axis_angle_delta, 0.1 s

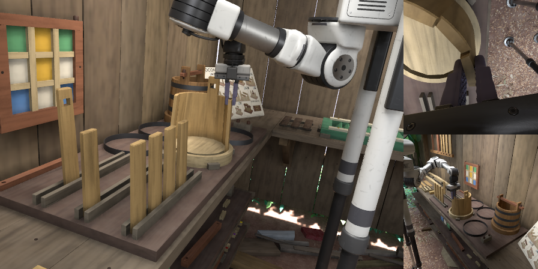R 511 -172 230, -5 0 -100, -99 -16 5, 12. Base. Camera 277 889 430, 28 -92 -29, -94 -32 10

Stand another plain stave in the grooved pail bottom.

position: 0.0 -0.1 -0.5; rotation: -0.91 -0.41 0.00 0.2; gripper: 0.0
base: 0.0 0.0 0.0
